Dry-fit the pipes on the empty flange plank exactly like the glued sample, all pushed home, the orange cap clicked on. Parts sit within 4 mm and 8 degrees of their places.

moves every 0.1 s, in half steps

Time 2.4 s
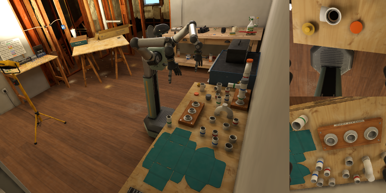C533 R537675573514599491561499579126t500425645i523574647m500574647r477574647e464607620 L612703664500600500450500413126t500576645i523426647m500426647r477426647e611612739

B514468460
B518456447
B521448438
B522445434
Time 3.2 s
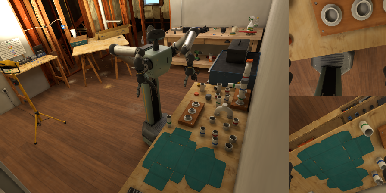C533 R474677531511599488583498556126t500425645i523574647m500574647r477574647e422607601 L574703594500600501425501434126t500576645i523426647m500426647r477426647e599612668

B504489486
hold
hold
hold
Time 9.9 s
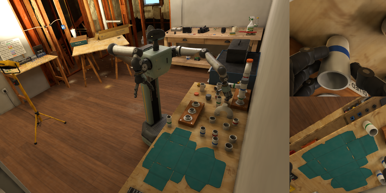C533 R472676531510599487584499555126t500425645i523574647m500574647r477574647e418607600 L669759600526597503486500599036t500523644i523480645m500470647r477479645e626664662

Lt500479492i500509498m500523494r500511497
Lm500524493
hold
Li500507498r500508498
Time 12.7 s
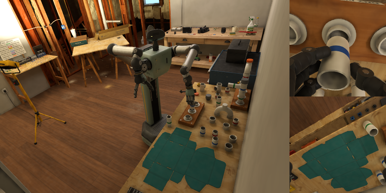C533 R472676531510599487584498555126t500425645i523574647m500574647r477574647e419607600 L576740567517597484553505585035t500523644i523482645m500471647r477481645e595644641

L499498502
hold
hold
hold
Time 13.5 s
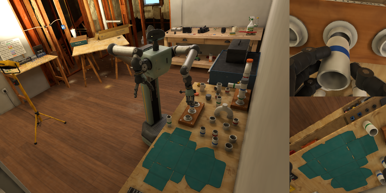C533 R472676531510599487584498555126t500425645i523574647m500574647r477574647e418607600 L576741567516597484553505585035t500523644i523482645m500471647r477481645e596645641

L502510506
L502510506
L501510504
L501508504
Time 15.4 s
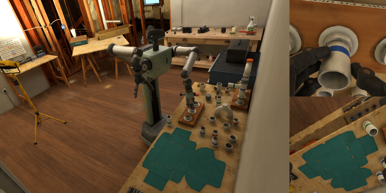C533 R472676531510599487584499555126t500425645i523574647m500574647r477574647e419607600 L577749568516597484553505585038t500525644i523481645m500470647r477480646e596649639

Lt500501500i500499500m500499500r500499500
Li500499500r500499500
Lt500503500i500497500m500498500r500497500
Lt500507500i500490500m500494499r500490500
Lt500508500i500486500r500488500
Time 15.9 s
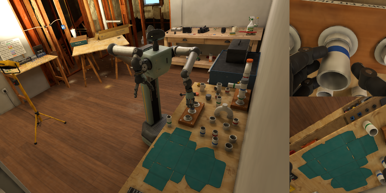C533 R472676531510599487584499555126t500425645i523574647m500574647r477574647e419607600 L577749568516597484553505585046t500529644i523476645m500466647r477475646e596649639

Lt500505500i500490501m500497500r500491501
Li500495501m500501500r500496501
Lm500503500
L499494502t500503500i500497500m500501500r500497500
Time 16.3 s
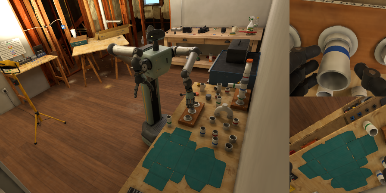C533 R472676531510599487584499555126t500425645i523574647m500574647r477574647e419607600 L577749568516597484553505585050t500533644i523468646m500466647r477468647e596649639

L499474502t500506500i500495500m500497500r500495500
L501448504500498500500m500497500
L504414505501494502500m500498500e496450514
L510392512501492502500e498436523
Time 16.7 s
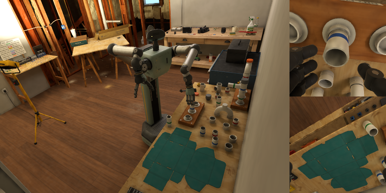C533 R472676531510599487584499555126t500425645i523574647m500574647r477574647e418607600 L577739568516597484551506586057t500538644i523464646m500463647r477464646e596643641

L530392531501488502500t500504500i500496500m500496500r500496500e512424540
L555410553502482506500t500507500i500494500m500494500r500493500e534430555
L579450573502476508500e562460563
L595490585504474507500e579492567
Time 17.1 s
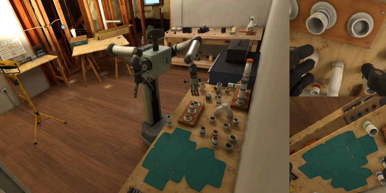C533 R472676531510599487584498555126t500425645i523574647m500574647r477574647e419606600 L587720578515598486540507592066t500543644i523459646m500459647r477459646e604629653

L598518588504474507500e579510567
L595526585504476505500e577516572
L593528586504476505500e571518573
L593526586504476505500e563520576
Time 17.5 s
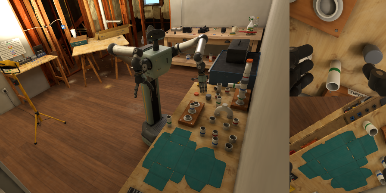C533 R472676531510599487584498555126t500425645i523574647m500574647r477574647e418607600 L608725597512599491521506597069t500545644i523458646m500458647r477457646e621632670

L594526588502478506500e558522579
L597528591502478506500e553524583
L594528588504476505500e543524577
L593528586504476505500e536526575
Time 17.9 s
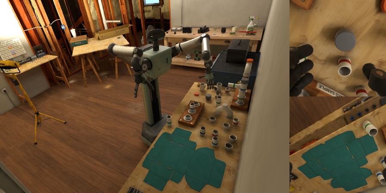C533 R472676531510599487584498555126t500425645i523574647m500574647r477574647e418607600 L631733618508600495502505600069t500545644i523458646m500458647r477457646e633637688

L595528585502476506500e532526576
L596528587502476506500e527528573
L594528588504478505500e520524569
L594528588504478505500e516528562
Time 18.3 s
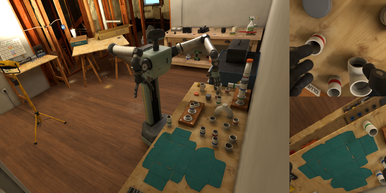C533 R472676531510599487584498555126t500425645i523574647m500574647r477574647e418607600 L651739637504600498484503599069t500545644i523458646m500458647r477457646e639642705

L591526584502478506500e514534556
L583524578502478506500
L566518562503482503500
L546512543502488501500
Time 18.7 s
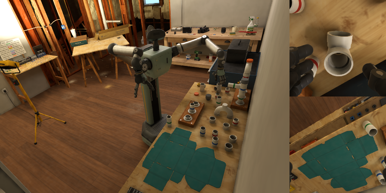C533 R473676531510599487584499555126t500425645i523574647m500574647r477574647e418607600 L667744652500600500470500595069t500545644i523458646m500458647r477457646e641649716

L521504521
L504500507
L498498501
L498498501500500500500
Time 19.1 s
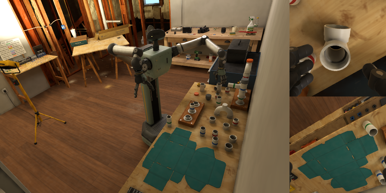C533 R472676531510599487584499555126t500425645i523574647m500574647r477574647e419607600 L669745654500600500469500595069t500545644i523458646m500458647r477457646e641649718

hold
L498502501
L498516501
L500532500t500498500i500502500m500502500r500502500
L501540502t500496500
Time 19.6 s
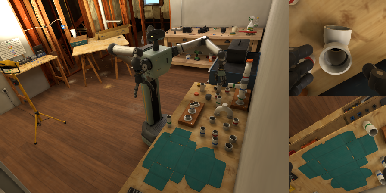C533 R472676531510599487584499555126t500425645i523574647m500574647r477574647e419607600 L669748653500600500469500595069t500545644i523458646m500458647r477457646e641651717

L498538501t500492500i500504500m500504500r500504500
L499524502t500497500m500502500r500503500
Lt500495500i500505500m500505500r500505500
Lt500494500i500508500m500508500r500508500
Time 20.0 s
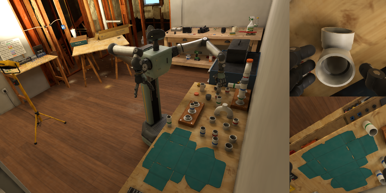C533 R473676531510599487584499555126t500425645i523574647m500574647r477574647e419607600 L669754653500600500469500595061t500540644i523462646m500461647r477461646e642654716

Lt500490500i500510500m500511500r500510500
L498498501t500488500i500512500m500512500r500512500
Lt500489500i500511500m500498500r500511500
Lt500493499i500501500m500504499r500502500
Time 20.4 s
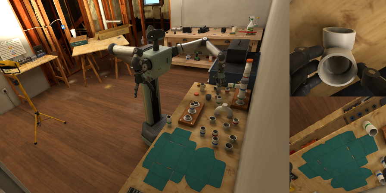C533 R472676531510599487584499555126t500425645i523574647m500574647r477574647e419607600 L669754653500600500469500595048t500532645i523474646m500467647r477473647e642654716

Lt500485495i500503498m500511497r500503498
Lt500478492i500508497m500519496r500506497
Lt500480493
Lt500477492i500513497m500523495r500509498
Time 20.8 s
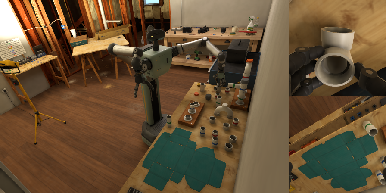C533 R473676531510599487584499555126t500425645i523574647m500574647r477574647e419607600 L669754653500600500469500595045t500528644i523474646m500465647r477477645e642654716

Lm500524495
Lr500507499
hold
hold
hold
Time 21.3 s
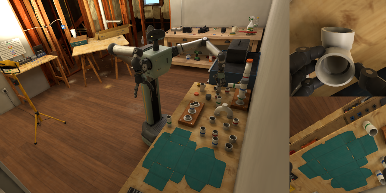C533 R472676531510599487584499555126t500425645i523574647m500574647r477574647e419607600 L669754653500600500469500595045t500528644i523474646m500466647r477478645e642654716

hold
L498498501
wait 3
L493474496e496482495
L481448485500502500500
L453436459500512500500
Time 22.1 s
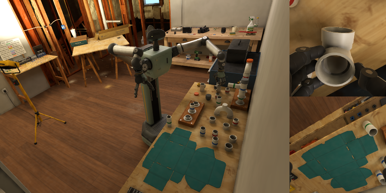C533 R473676531510599487584499555126t500425645i523574647m500574647r477574647e419607600 L667749651500600500469500595045t500528644i523474646m500466647r477478645e641651716

L426440436500522500500
L410444418498526501500e487464441
L404448413498526501500
L403452415500526500500
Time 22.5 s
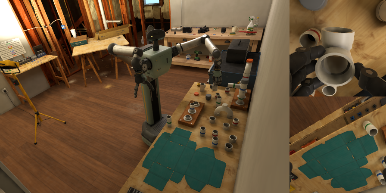C533 R472676531510599487584499555126t500425645i523574647m500574647r477574647e419607600 L652738637500600499484501599045t500528644i523474646m500466647r477478645e639643705

L401452414500528500500e472466418
L403454415498526501500e459450416
L402450414498526501500e452450414
L403452415499526502500e451464414
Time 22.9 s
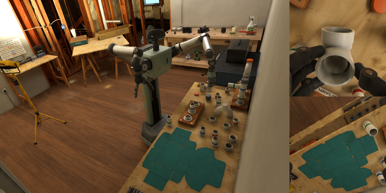C533 R472676531510599487584499555126t500425645i523574647m500574647r477574647e419607600 L629727616500600499507501600045t500528644i523474646m500466647r477478645e631634687

L403454415499526502500e449474415
L403452415498528501500e440476415
L405452415498526501500e422462418
L405454417498526501500e413462423
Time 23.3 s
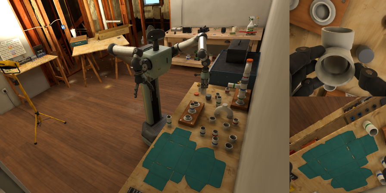C533 R472676531510599487584499555126t500425645i523574647m500574647r477574647e418607600 L608717596499600499527501596045t500528644i523474646m500466647r477478645e618627669

L404452417498526501500e410474424
L401456416498528501500e405488423
L405466415498530501500e399500425
L411502421498526501500e406520427
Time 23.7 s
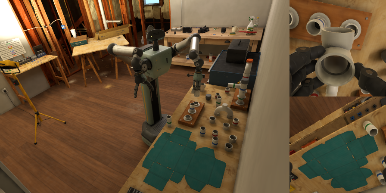C533 R472676531510599487584499555126t500425645i523574647m500574647r477574647e418607600 L590709579499600498543502590045t500528644i523474646m500466647r477478645e597623653

L426540436498520501500
L456558463498512501500
L488554489
L501532504
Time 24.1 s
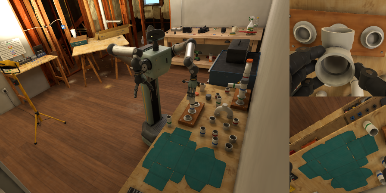C533 R472676530510599487584498555126t500425645i523574647m500574647r477574647e419607600 L577719567499600498555502584045t500528644i523474646m500466647r477478645e588631643

hold
hold
hold
L501500502
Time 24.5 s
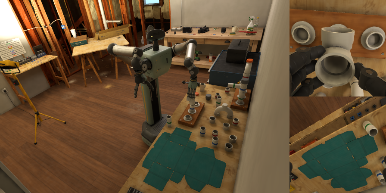C533 R472676531510599487584499555126t500425645i523574647m500574647r477574647e418607600 L577720567499600498554503584045t500528644i523474646m500466647r477478645e589631643

L502504501
L503506503
L504508505
L502508506
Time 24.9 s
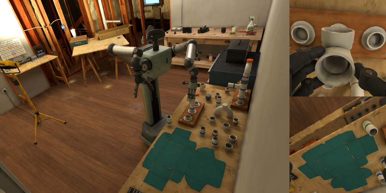C533 R472676531510599487584499555126t500425645i523574647m500574647r477574647e419607600 L578722567499600498554503584045t500528644i523474646m500466647r477478645e590632643

L499508504
L499508502
L499510502
L501510504
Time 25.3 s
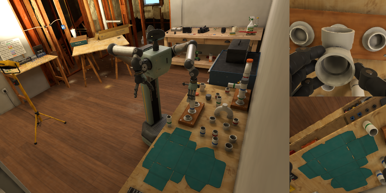C533 R472676531510599487584499555126t500425645i523574647m500574647r477574647e419607600 L578724567499600498554503584045t500528644i523474646m500466647r477478645e590634642

L501510504
L501508504
L501508504
L499508504
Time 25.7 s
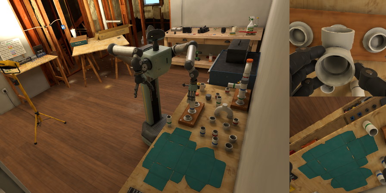C533 R472676531510599487584499555126t500425645i523574647m500574647r477574647e419607600 L578727567499600498554503584045t500528644i523474646m500466647r477478645e591635642

L499506504
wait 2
L501500504t500489497i500506499m500512498r500503499
Lt500499500i500501500m500501500r500501500
Lt500501500i500499500m500499500r500499500
hold
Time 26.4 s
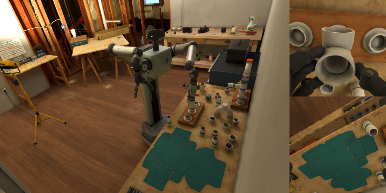C533 R472676531510599487584499555126t500425645i523574647m500574647r477574647e419607600 L578728567499600498554503584048t500530644i523473646m500464647r477477645e591636642

Lt500500499i500499500m500499500r500498500
Lt500501500i500499500m500499500
Lt500504500i500494500m500495500r500494500
Lt500508501i500490501m500493500r500488501
Lm500496500
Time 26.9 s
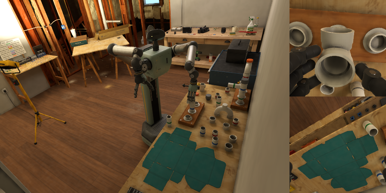C533 R472676531510599487584499555126t500425645i523574647m500574647r477574647e419607600 L578728567499600498554503584058t500535644i523466647m500459647r477469646e591636642

Lt500505501i500495500m500499499
Lm500502499
Lm500503499
L501484504t500504500i500496500m500498500r500495500
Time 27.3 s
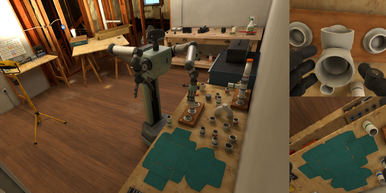C533 R472676531510599487584499555126t500425645i523574647m500574647r477574647e419607600 L578728567499600498554503584060t500538645i523463646m500461646r477464646e591636642

L501458504t500506500i500495500m500497500r500494500
L508428514500502500500t500501500i500499500m500501500r500498500
L520402532500506500500m500503500
L538416562500512500500
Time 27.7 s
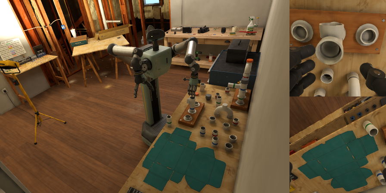C533 R472676530510599487584498555126t500425645i523574647m500574647r477574647e418607600 L580712571499600497557503582062t500541645i523461646m500461646r477461646e592628646

L559460591500520500500
L574504608500524500500e588474583
L579530610502522499500e586490583
L576544605502520499500e578504577
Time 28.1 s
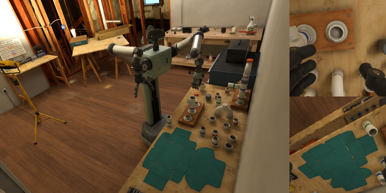C533 R473676531510599487584499555126t500425645i523574647m500574647r477574647e419607600 L596714594499600498570502572061t500540645i523462646m500462646r477461646e610621664

L575548603502520499500e573510579
L580546598502520499500e562514580
L591548593502520499500e555518576
L602548581500520500500e551528569
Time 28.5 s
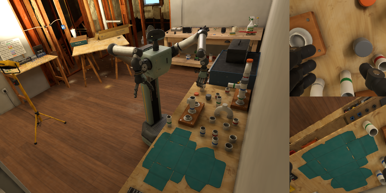C533 R472676531510599487584498555126t500425645i523574647m500574647r477574647e418607600 L614724614499600498580502560061t500540645i523462646m500462646r477461646e624624683

L610548566499520498500e550544558
L618550556501520498500e549558548
L621548546501520498500e539556535
L621546538501520498500e531554527
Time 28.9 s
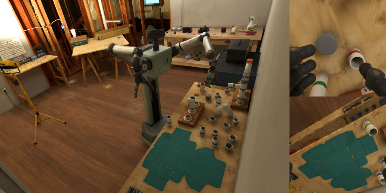C533 R473676531510599487584499555126t500425645i523574647m500574647r477574647e418607600 L639735625499600499588501548061t500540645i523462646m500462646r477461646e634635695

L623546538499520498500e524550518
L624544540500520500500e520550513
L621544538499520498500e515546502
L619546537501520498500e512552490
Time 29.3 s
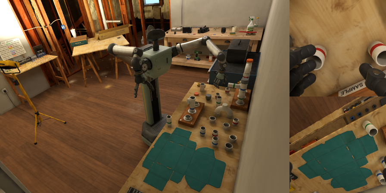C533 R472676531510599487584499555126t500425645i523574647m500574647r477574647e418607600 L666746634499600499594501534061t500540645i523462646m500462646r477461646e639645698

L616544535499520498500e509554479
L600536530499516498500e505554476
L573526523499512496500
L543516513499508498500
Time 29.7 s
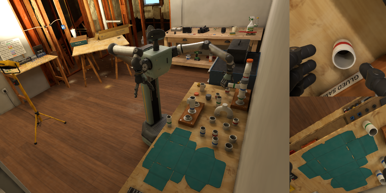C533 R473676531510599487584499555126t500425645i523574647m500574647r477574647e418607600 L686753640499600500597501524061t500540645i523462646m500462646r477461646e640656694

L516504506
hold
hold
hold
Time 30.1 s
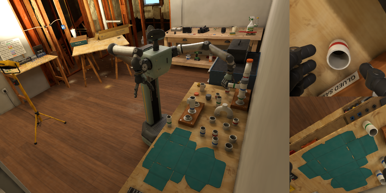C533 R472676531510599487584499555126t500425645i523574647m500574647r477574647e418607600 L687753640500600500597500523061t500540645i523462646m500462646r477461646e640657693

L501522502
L502546501t500498500i500502500m500502500r500502500
L502554501i500501500m500501500r500501500
L502548501t500492499i500504500m500504500r500504500e501542487
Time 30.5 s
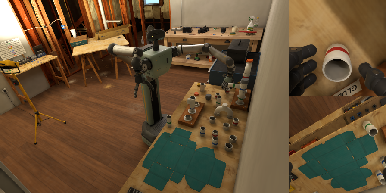C533 R473676531510599487584499555126t500425645i523574647m500574647r477574647e418607600 L687762640500600500597500523059t500539645i523463646m500463647r477462646e640661691

L499528502t500497500i500503500m500503500r500503500
L499508504t500495500i500506500m500506500r500506500
Lt500494500i500508500m500508500r500508500
Lt500491500i500510500m500510500r500510500
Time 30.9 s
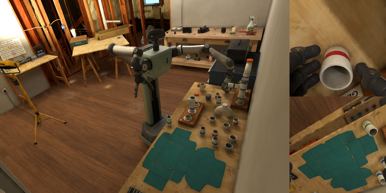C533 R472676531510599487584499555126t500425645i523574647m500574647r477574647e418607600 L688765640500600500597500523046t500533645i523469646m500469647r477469646e640665691

Lt500489500i500511500m500511500r500511500
Lt500488500i500512500m500512500r500512500
Lt500494498i500501499m500503499r500501499
Lt500486495i500503498m500508497r500503498
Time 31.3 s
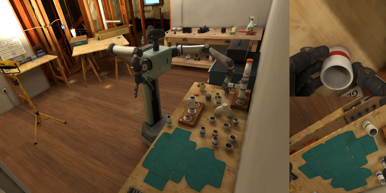C533 R472676531510599487584499555126t500425645i523574647m500574647r477574647e418607600 L688765640500600500597500523038t500527645i523479646m500472648r477478646e640665691

Lt500478491i500506497m500514495r500506497
L499500502m500516495
Lt500478492i500509498m500523494r500510498
Lm500524493r500511497
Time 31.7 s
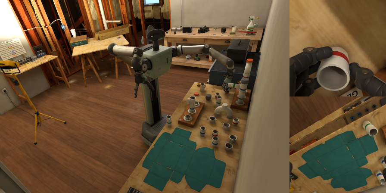C533 R472676531510599487584499555126t500425645i523574647m500574647r477574647e418607600 L688765640500600500597500523035t500523643i523485644m500470647r477479645e640665691

Lm500525493r500512497
Lr500511497
L499494502t500484495i500500501m500522494r500507498
L499472502500498500500t500486496i500499501m500520495r500506499
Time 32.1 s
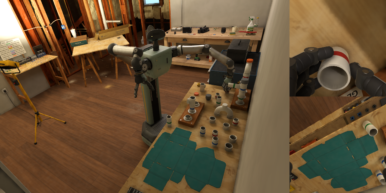C533 R472676531510599487584499555126t500425645i523574647m500574647r477574647e418607600 L688765640500600500597500523035t500523644i523485644m500470647r477480645e640665691

L499442502
L499404502500496500500t500485495
L496376501500492500500
L480364497500490500500t500483494i500501499r500506498
